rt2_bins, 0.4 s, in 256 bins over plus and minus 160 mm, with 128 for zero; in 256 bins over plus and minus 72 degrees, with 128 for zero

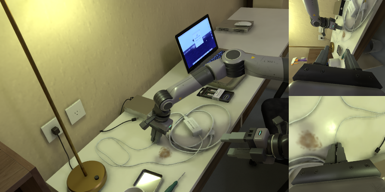R 603 -436 18, 28 -11 -95, 68 -68 28, 9. L 390 -194 155, 72 -60 -34, -28 21 -94, 50. Camera 616 358 780, -1 -83 -56, -98 13 -18

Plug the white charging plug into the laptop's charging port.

0 118 139 128 128 128 128 255 128 128 128 128 128 128 119
